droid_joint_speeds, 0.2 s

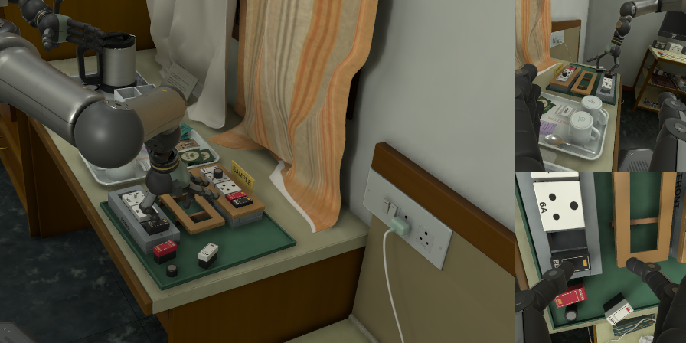R joints 91 99 -110 132 -59 -14 135, 355 -406 87, 25 11 -96, 92 -32 20, 58, tips 0 -39 145, 23 101 131, 0 37 147, -23 101 131. L joints 50 51 -50 90 -58 56 131, 510 107 285, -19 -98 -7, -98 18 10, 126, tips 0 76 145, 23 -74 147, 0 -74 147, -23 -74 147. Torso joints 696. Camera -506 -1253 927, 69 50 -52, 62 -78 8

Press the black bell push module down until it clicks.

[-0.05, -0.04, -0.05, -0.05, 0.10, -0.03, -0.04, 0.54, 0.000, 0.000, 0.000, 0.000, 0.000, 0.000, 0.000, 0.000, 0.000, 0.000, 0.000, 0.000, 0.01, -0.01, -0.01, -0.01, 0.00, 0.00, 0.00, 0.00, 0.000, 0.000, 0.000, 0.000, 0.000, 0.000, 0.000, 0.000, 0.000, 0.000, 0.000, 0.000, -0.001]
